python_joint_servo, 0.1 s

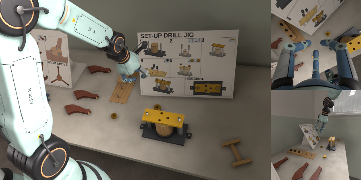R joints 13 8 128 4 15 142, 419 -104 214, 33 -9 -94, -88 -39 -27, 30, tips 0 -23 146, 20 12 145, -19 11 145. Torso joints 268. Base. Camera -183 -424 904, 57 33 -75, 31 -93 -17
arm.servo_j([0.230, 0.147, 2.241, 0.062, 0.259, 2.475])
arm.gripper.move(0.030)
arm.move_thumb(0.000, -0.023, 0.146)
arm.move_index(0.020, 0.012, 0.145)
arm.move_middle(-0.019, 0.011, 0.145)
torso.move(0.268)
base.move(0.000, 0.000, 0.000)

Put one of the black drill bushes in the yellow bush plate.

arm.servo_j([0.115, 0.217, 2.170, 0.016, 0.248, 2.479])
arm.gripper.move(0.029)
arm.move_thumb(0.000, -0.023, 0.147)
arm.move_index(0.020, 0.012, 0.146)
arm.move_middle(-0.020, 0.011, 0.146)
